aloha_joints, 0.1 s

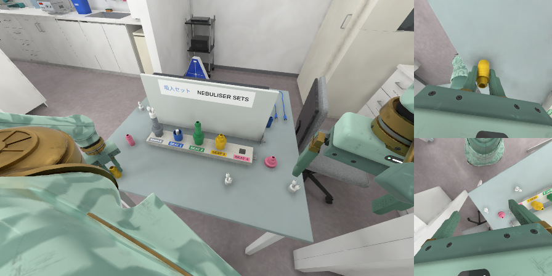R joints 125 23 -97 117 146 -99 114, 344 -48 330, 0 0 -100, -12 99 0, 110. L joints 84 118 -123 109 114 -61 -96, 135 526 33, -2 -25 -97, 100 -8 0, 25. Torso joints 363. Base. Head 39 48. Camera 119 50 577, 52 42 -74, 63 -78 0
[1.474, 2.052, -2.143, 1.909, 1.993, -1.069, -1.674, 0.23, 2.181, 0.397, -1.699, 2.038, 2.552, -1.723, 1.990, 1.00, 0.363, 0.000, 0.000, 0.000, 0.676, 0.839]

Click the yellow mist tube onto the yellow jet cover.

[1.439, 2.083, -2.063, 1.956, 2.012, -1.122, -1.635, 0.14, 2.181, 0.398, -1.699, 2.039, 2.552, -1.723, 1.990, 1.00, 0.363, 0.000, 0.000, 0.000, 0.676, 0.839]
